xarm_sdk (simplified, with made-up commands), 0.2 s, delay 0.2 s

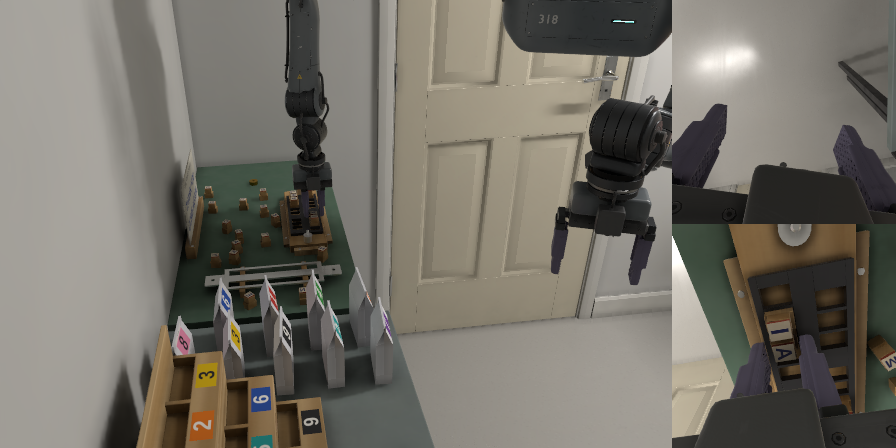R 83 -577 57, 0 0 -100, 42 -91 0, 28. L 565 29 291, 0 0 -100, 0 -100 0, 94. Base. Camera 1365 -97 773, -83 -27 -48, -30 95 -2
right.set_servo_cartesian([82.8, -576.6, 57.4, 180.0, 0.0, 24.7])
right.set_gripper_position(252)
left.set_servo_cartesian([565.0, 29.2, 291.2, 180.0, 0.0, 0.0])
left.set_gripper_position(850)
base.move(0.0, 0.0, 0.0)

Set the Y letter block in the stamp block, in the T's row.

right.set_servo_cartesian([82.1, -576.4, 91.2, 180.1, 0.0, 24.7])
